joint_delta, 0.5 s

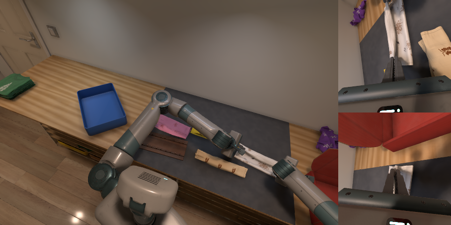R joints 123 56 -124 118 -121 75 -22, 675 -407 952, 60 -30 -74, -79 -7 -61, 6. L joints 103 9 -97 104 58 -63 13, 655 -164 952, 58 -40 -70, -79 -7 -61, 3. Torso joints 570. Base. Camera -25 -127 1820, 55 38 -74, 60 -80 3

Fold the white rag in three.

R465537509564411515558499 L482490479553408464568502 B500500500
